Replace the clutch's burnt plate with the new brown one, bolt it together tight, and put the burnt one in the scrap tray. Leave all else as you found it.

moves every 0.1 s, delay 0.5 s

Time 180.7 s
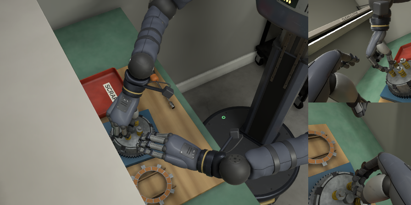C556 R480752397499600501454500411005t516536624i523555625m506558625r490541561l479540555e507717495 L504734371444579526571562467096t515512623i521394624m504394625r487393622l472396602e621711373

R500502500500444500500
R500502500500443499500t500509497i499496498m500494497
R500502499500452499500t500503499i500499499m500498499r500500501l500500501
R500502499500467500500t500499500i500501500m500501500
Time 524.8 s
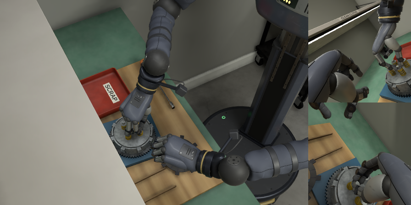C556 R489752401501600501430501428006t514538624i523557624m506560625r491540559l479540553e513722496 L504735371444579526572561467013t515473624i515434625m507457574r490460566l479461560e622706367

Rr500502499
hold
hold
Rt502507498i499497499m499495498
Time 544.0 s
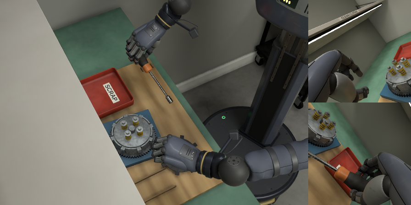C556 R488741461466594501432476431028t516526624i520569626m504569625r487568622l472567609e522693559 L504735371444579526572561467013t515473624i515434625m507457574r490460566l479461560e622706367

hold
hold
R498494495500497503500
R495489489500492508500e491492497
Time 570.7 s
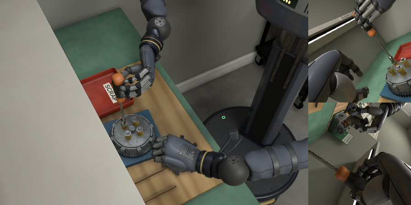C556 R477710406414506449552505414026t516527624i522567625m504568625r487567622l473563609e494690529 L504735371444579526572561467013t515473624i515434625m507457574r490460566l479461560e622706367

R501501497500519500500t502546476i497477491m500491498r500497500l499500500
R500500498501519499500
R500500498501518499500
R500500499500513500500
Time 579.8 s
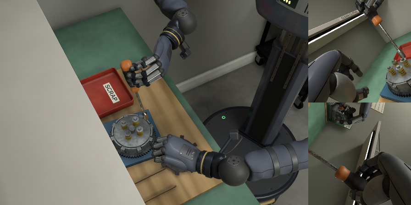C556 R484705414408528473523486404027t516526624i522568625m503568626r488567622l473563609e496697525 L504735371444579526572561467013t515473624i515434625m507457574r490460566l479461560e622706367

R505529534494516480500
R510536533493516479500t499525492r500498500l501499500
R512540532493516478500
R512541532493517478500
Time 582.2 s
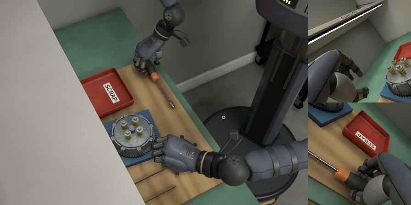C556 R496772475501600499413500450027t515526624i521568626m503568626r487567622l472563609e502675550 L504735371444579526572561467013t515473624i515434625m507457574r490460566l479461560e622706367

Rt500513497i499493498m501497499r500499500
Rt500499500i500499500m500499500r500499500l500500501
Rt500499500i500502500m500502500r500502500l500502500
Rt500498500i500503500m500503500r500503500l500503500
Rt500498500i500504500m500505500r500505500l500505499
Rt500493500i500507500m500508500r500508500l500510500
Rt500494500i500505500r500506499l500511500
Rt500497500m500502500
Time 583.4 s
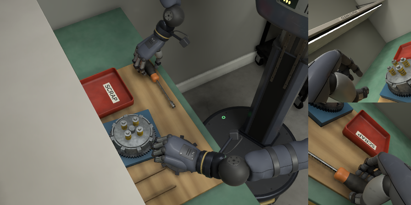C556 R496772475501600499413500450040t515519625i521574626m503575626r487575622l472572610e502675550 L504735371444579526572561467013t515473624i515434625m507457574r490460566l479461560e622706367

hold
hold
hold
hold
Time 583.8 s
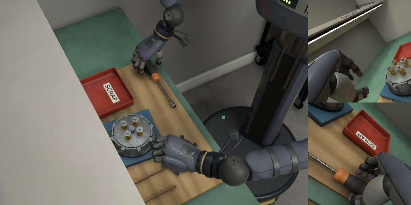C556 R496772475501600499413500450043t515518625i521576626m503575626r487576621l473577609e502675550 L504735371444579526572561467013t515473624i515434625m507457574r490460566l479461560e622706367

R500498500
R500493500
R500486500
R500481500
R501477500
R500472500
R500472500
R500478500
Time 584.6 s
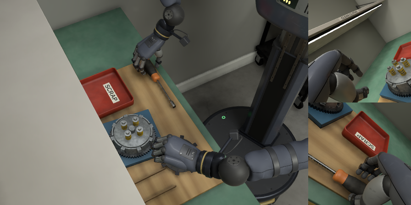C556 R496770474501600499413500450043t515518625i521576626m503575626r487575621l473577609e501674550 L504735371444579526572561467013t515473624i515434625m507457574r490460566l479461560e622706367

R501487500
R500494500
hold
R500500500
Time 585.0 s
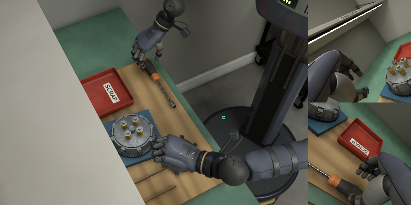C556 R496759475500600499413500450043t515518625i521576626m503575626r487575621l473577609e497663548 L504735371444579526572561467013t515473624i515434625m507457574r490460566l479461560e622706367

hold
hold
hold
Rt500497500i500504500m501496498r500499500
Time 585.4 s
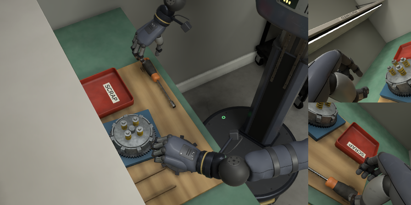C556 R496754474501600499413500450043t515518625i521576626m503575626r487575621l473577609e495654545 L504735371444579526572561467013t515473624i515434625m507457574r490460566l479461560e622706367

Rt500488501i498514501m501482487r501488495l501494499
Rt500478500i496523500m502470467r502468475l504477491
Rt500475498i495522498m502475458r503467456l507462470
Rt500481497i496516497m502488465r502481458l504470456
Rt500490498m501498485r501495474l502488464
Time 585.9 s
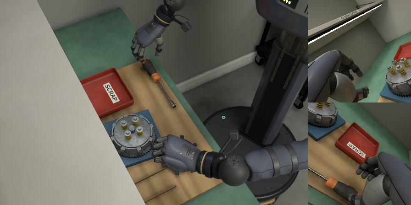C556 R496754474501600499413500450043t515518625i521576626m503575626r487575621l473577609e495654545 L504735371444579526572561467013t515473624i515434625m507457574r490460566l479461560e622706367

Rm500499494l500500480
Rm500500497r500500494
hold
R500500499t500504501i500491502r500501497l500500499 L501500499t500505500i500495500
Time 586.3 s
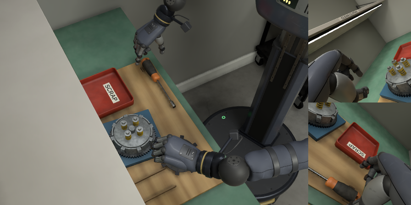C556 R496754474501600499413500450063t515494624i517600625m506544587r490541586l478544590e495654545 L504735371444579526572561467013t515473624i515434625m507457574r490460566l479461560e622706367

R501498493500499500500t500512502i500483500m500500499 L505497495t500514500i500486500
R503495484t500512501i500484497 L510494489t500521500i500479500
R507492472501499501500t500512499i500488491 L517490481t500525500i500475500
R510490461501499502500t500510494i501488484 L524487474t500525499i500476499
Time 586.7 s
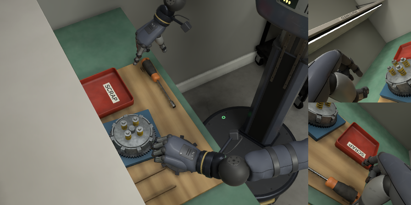C556 R496754474501600499413500450072t515488623i515606624m506543575r490540568l479539560e495654545 L504735371444579526572561467013t515473624i515434625m507457574r490460566l479461560e622706367

R511489453501499502500t500511487i501489487e520586494 L530483468t500519499i500483499
R512488448502498503500t501511484i501490492e517587473 L533482465i500491499
R512490445502498503500t501511488i500498498e513578455 L533481463i500497499
R512493444502498502500i500499499 L533482462
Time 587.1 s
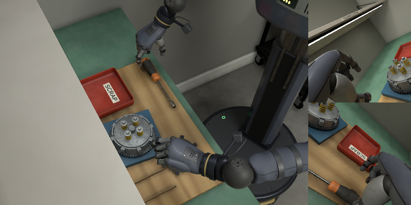C556 R497753470500600499414500449051t515499625i515588623m506544574r490540566l478539560e496658546 L506734368444579526572561467038t515489624i515416625m507457574r490460566l479461560e624706366

R510497445502498502500t499502500i500496499m500500499r500500499l500500499 L533481462e520486487
R509501445501498502500t500502499i500497500m499500500 L533481464e518485488
R508505445501498502500t500502499i500498500m500500499 L531482467e515486490
R507508445501498503500t501508497i501494498m500500498r500500498l501500498 L527485471
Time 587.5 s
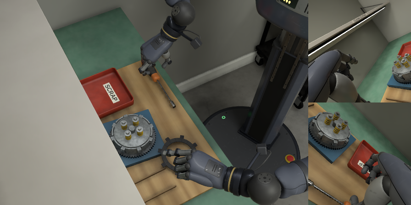C556 R502748450497600501415498447029t516514610i516574608m506544574r490540566l478539560e503691544 L519727354444579526572561467071t515512623i515395624m507457574r490460566l479461560e634703361

R506511446501498503500t500500499i500499500m500500501r500500501l501500501 L520489478
R505511446501498502500t501504499i501496499m500500499r500500499l500500499 L513493486
R505511446501498502500t500499501i499504501m500500502r500500501l500500501 L506497493
R505511446501498502500m500500501
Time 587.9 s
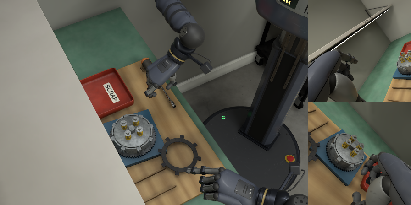C556 R505748426494600504416497445023t516519607i517571607m506544574r490540566l478539559e507714518 L533718338444579526572562467072t515512623i515394624m507457574r490460566l479461560e643697356

R505510450500499502500e511498454
R504509456500499502500t500499500
R503507467
R502505478500499501500
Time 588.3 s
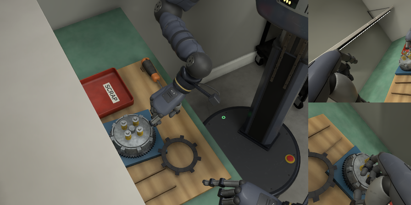C556 R508752403491599507418496443017t517524606i517568607m506544573r490540565l479539559e512722494 L541714330444579526571562467072t515512623i515394624m507457574r490460566l479461560e646694353

R501502490
hold
hold
hold
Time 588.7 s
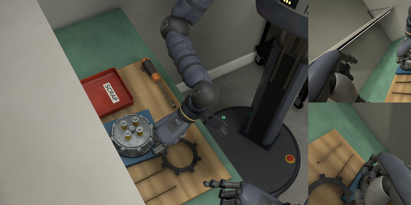C556 R510756383488599508420495441020t516523606i517572607m506543574r490540566l479539559e517721474 L541714330444579526572562467072t515512623i515394624m507457574r490460566l479461560e646693353

hold
hold
hold
hold
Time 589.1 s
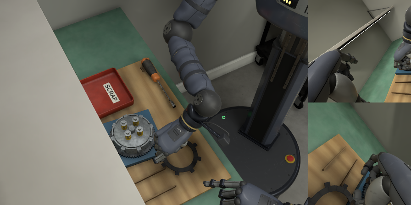C556 R510757379487599508420494440020t516523606i517572607m506543574r490540566l479539559e519720468 L541714330444579526572562467072t515512623i515394624m507457574r490460566l479461560e646693353

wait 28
R498506501
R496513503499500500500
R494520505498500500500
R494523504498500501500
R497525503
R499524501499500500500
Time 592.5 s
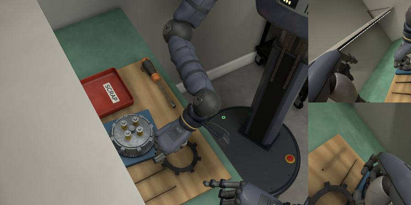C556 R510757379487599508420494440020t516523606i517572607m506543574r490540566l479539559e519720469 L541714330444579526572562467072t515512623i515394624m507457574r490460566l479461560e646693353

R500520500
R500515500e501501500
R500511500
R500508500
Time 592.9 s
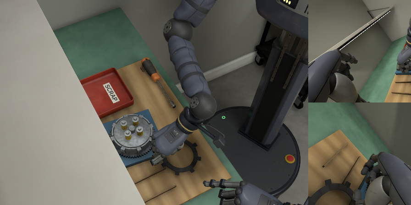C556 R508765380487599506420493441020t516523606i517572607m506543574r490540566l479539559e520722472 L541714330444579526572562467072t515512623i515394624m507457574r490460566l479461560e646693353

R500505500
hold
hold
hold
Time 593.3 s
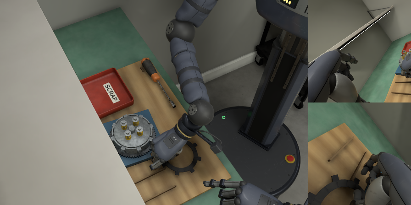C556 R508773380487599505420492441020t516523606i517572607m506543574r490540566l479539559e521724473 L541714330444579526572562467072t515512623i515394624m507457574r490460566l479461560e646693353

hold
hold
Rt501505500i501495500
hold
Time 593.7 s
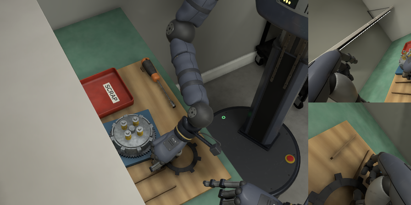C556 R508776380487599505420492441020t516523606i517572607m506543574r490540566l479539559e522724473 L541714330444579526572562467072t515512623i515394624m507457574r490460566l479461560e646694353

hold
Ri500495500
Rt500501500
Rt500502500i500495500
Rt500501500i500499500
Rt500501499i500498499m500500499
Rt500503498i501496498m500500497r500500497l500500497
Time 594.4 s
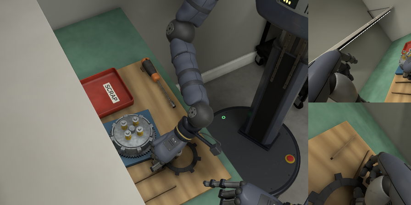C556 R508776380487599505420492441013t517527606i518567607m506543574r490540566l479539559e522724473 L541714330444579526572562467072t515512623i515394624m507457574r490460566l479461560e646694353

Rl501500497
Rt501504499i501495499m500500497r500500497
Rm500500497r500500497l501501498
Rt500503499m500500497l500500498
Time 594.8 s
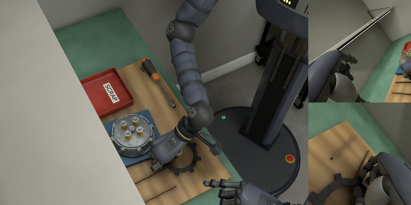C556 R508776380487599505420492441011t517528607i518564608m506543574r490540566l479539559e522724473 L541714330444579526572562467072t515512623i515394624m507457574r490460566l479461560e646694353

Rm500500497r500500497l500500498
hold
Rm500501498r500501498l500501499
hold
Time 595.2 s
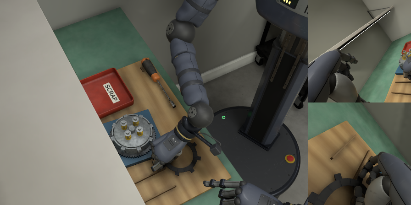C556 R508776380487599505420492441009t517529606i518563607m506543571r490540563l479539556e522724473 L541714330444579526572562467072t515512623i515394624m507457574r490460566l479461560e646694353

R500499500
R501496500m500500499r499501499
R500493500
R500490501
R500488501
R500484500
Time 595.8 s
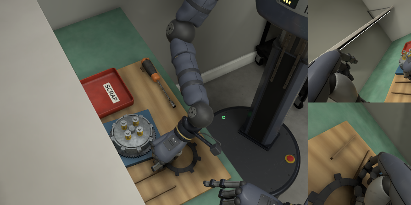C556 R508776380487599505420492441009t518529607i518563608m506544566r490541559l479540554e522724473 L541714330444579526572562467072t515512623i515394624m507457574r490460566l479461560e646694353

R499481500
R499480500
R500480500
R501480500
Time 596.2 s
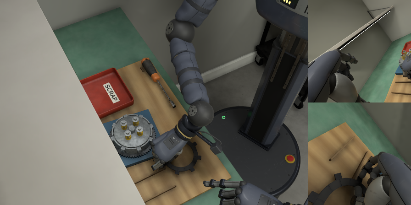C556 R508773380487599505420492441009t518529607i518563608m506544565r490541558l478541553e521724473 L541714330444579526572562467072t515512623i515394624m507457574r490460566l479461560e646694353

R500480501
R499479501e493494497
R500480500e493493496
R501483500
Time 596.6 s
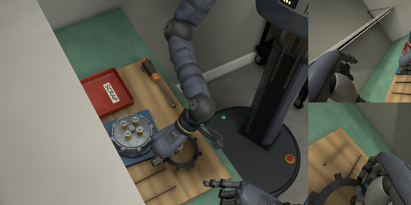C556 R508766380486599505420492441009t518529607i518563608m506544565r490541558l478541553e520723473 L541714330444579526572562467072t515512623i515394624m507457574r490460566l479461560e646694353

R500487500
R500492500
hold
hold
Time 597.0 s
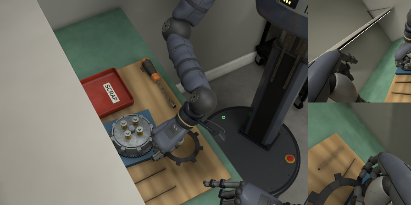C556 R508757380486599505420492441009t518529607i518563608m506544565r490541558l478541553e518721472 L541714330444579526572562467072t515512623i515394624m507457574r490460566l479461560e646694353

hold
hold
hold
R500501500
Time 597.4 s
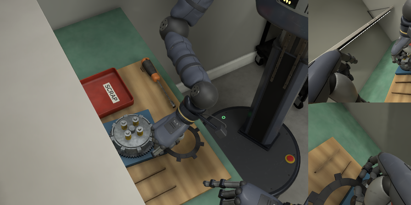C556 R508751380486599505420492441009t518529607i518563608m506544565r490541558l478541553e516719471 L541714330444579526572562467072t515512623i515394624m507457574r490460566l479461560e646693353

hold
hold
hold
hold
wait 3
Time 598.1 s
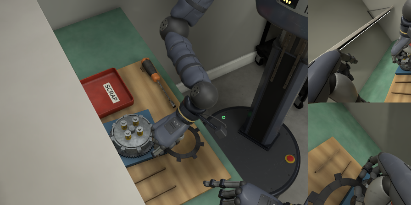C556 R508752380487599505420492441009t518529607i518563608m506544565r490541558l478541553e516719471 L541714330444579526572562467072t515512623i515394624m507457574r490460566l479461560e646693353

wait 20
R496498505500502500500
R491496512500505500500
R485493522499508499500
R479490530499510499500
R476489534499512498500 L500499501
R474490535499513498500e489498524
R473492535499514499500e489497525
R472495534499514499500e491497525
R471498533499513498500e492498525
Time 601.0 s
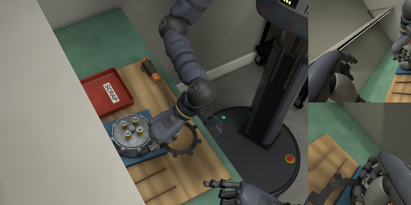C556 R504750385487599505416492446009t518529607i518563608m506544565r490541558l478541553e515720474 L541714330444579526571562467072t515512623i515394624m507457574r490460566l479461560e646693353

R469500533499513498500
R469501533499512499500
R469502532499512499500
R468502532499513499500
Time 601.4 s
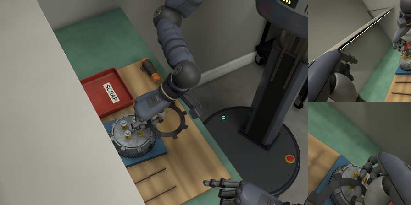C556 R494746400491599505407493463009t518529607i518563608m506544565r490541558l478541553e511719485 L541714330444579526571562467072t515512623i515394624m507457574r490460566l479461560e646693353

R468502532499513499500
R469502532499513499500e494492521
R469503532499513499500
R468504532499513499500
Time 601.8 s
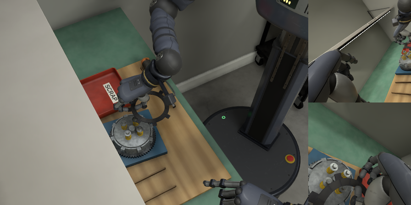C556 R481746414494600505402495481009t518529607i518563608m506544565r490541558l478541553e508718495 L541714330444579526572562467072t515512623i515394624m507457574r490460566l479461560e646693353

R470506531499512499500
R474510527499510499500
R477514522499508499500
R481518518500506499500
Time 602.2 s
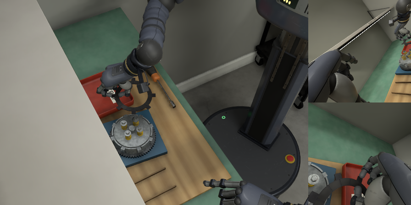C556 R468747427497600504400497500009t518529607i518563608m506544565r490541558l478541553e506716504 L541714330444579526572562467072t515512623i515394624m507457574r490460566l479461560e646693353

R483520516500506500500
R485523514500505500500
R485523513499504500500
R488519510499504500500
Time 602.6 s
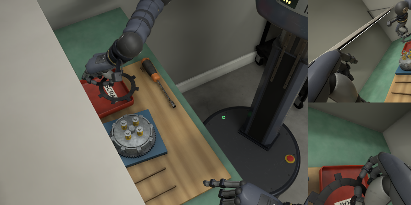C556 R455750440499600502402499517009t518529607i518563608m506544565r490541558l478541553e505714511 L541714330444579526572562467072t515512623i515394624m507457574r490460566l479461560e646693353

R491514508500503500500e499499501
R496508504
hold
hold
